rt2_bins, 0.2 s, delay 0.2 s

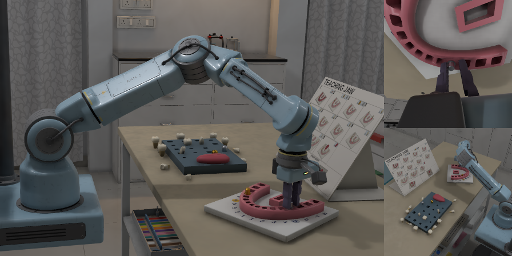R 575 -299 56, -1 0 -100, 90 44 -1, 20. Base. Camera 41 -1372 494, 26 94 -23, 96 -26 3

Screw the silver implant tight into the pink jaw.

0 130 126 128 128 128 203 186 128 128 128
